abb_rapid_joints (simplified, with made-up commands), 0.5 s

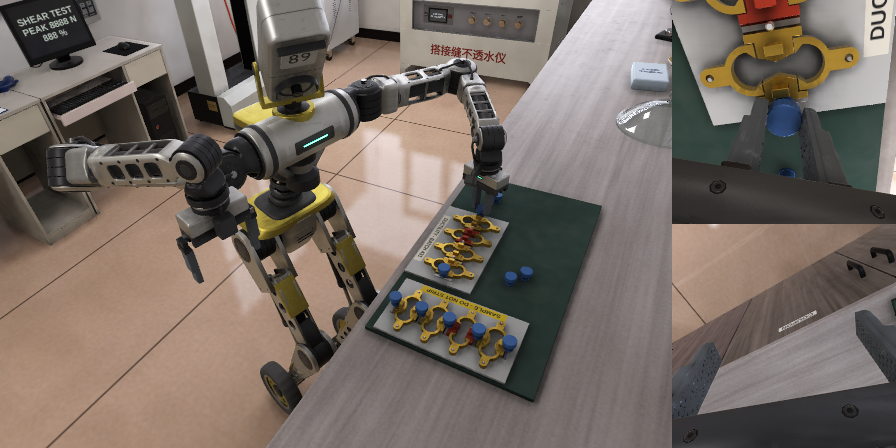R joints 12 115 13 117 -56 100 -150, 292 -362 297, 0 0 -100, 0 100 0, 110. L joints 89 75 -97 116 -94 82 -55, 372 331 60, 0 0 -100, -99 11 0, 26. Torso joints 360. Base. Camera 934 -607 881, -61 48 -63, 66 74 -8
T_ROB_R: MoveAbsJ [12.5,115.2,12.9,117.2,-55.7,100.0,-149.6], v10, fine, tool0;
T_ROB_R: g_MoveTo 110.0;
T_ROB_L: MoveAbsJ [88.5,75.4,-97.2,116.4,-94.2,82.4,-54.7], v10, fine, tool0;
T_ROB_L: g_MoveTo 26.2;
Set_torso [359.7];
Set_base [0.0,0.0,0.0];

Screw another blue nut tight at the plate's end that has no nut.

T_ROB_R: MoveAbsJ [12.5,115.0,12.7,117.5,-56.0,99.8,-149.4], v10, fine, tool0;
T_ROB_L: MoveAbsJ [88.7,75.4,-97.8,116.2,-94.2,82.0,-122.1], v10, fine, tool0;
T_ROB_L: g_MoveTo 0.2;
Set_torso [361.3];
